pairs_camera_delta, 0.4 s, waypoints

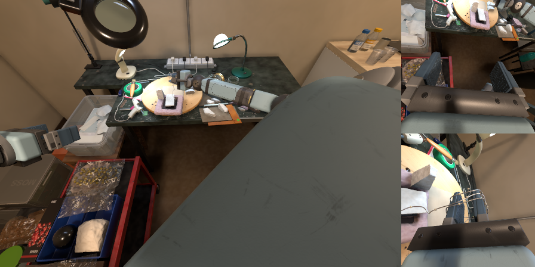R -153 -301 832, -85 -30 43, 4 -85 -52, 20. L -379 -2 405, 21 -32 92, 98 5 -21, 94. Camera 1406, 0 -62 -79

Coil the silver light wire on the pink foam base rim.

R: position x=+16 y=+14 z=-17 rotation rx=-0.5 ry=-3.8 rz=+13.8 grip=+1 | L: position x=+0 y=+0 z=+0
